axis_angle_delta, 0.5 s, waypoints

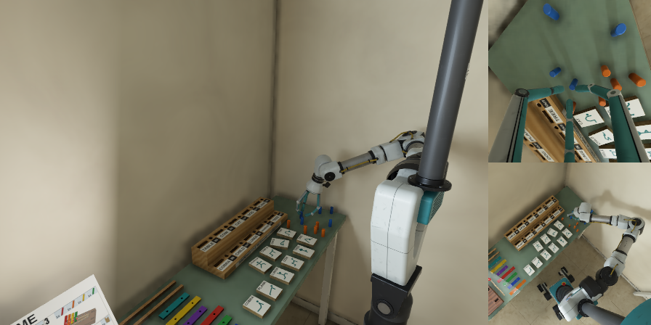R 556 -423 72, 29 5 -96, -61 78 -15, 27, tips 0 -20 199, 17 10 200, -17 10 200. Base. Camera -147 762 847, 64 -68 -35, -73 -68 0

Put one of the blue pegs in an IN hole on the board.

position: 0.0 -0.2 -2.0; rotation: 0.45 -0.89 0.02 0.5; gripper: 2.7; thumb: 0.0 0.0 0.1; index: 0.0 0.0 0.0; middle: 0.0 0.0 0.0
base: 0.0 0.0 0.0
